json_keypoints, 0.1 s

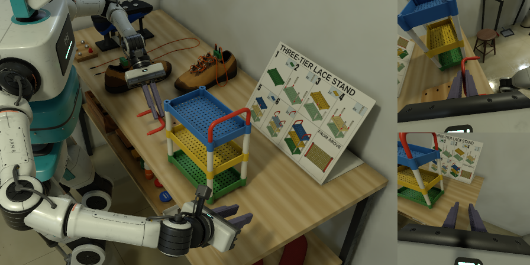R 587 -445 162, 61 60 -52, 70 -71 0, 30. L 383 39 108, 28 -70 -65, -94 -32 -5, 11. Camera 449 -1103 979, 5 77 -64, 100 -7 -1
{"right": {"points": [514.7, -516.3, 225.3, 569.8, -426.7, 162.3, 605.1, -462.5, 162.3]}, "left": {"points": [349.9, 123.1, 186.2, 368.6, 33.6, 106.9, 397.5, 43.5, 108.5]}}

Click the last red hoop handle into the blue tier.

{"right": {"points": [514.9, -516.6, 225.2, 569.8, -426.9, 162.2, 605.2, -462.6, 162.2]}, "left": {"points": [363.1, 125.3, 201.6, 387.1, 31.9, 129.4, 406.3, 36.7, 132.4]}}
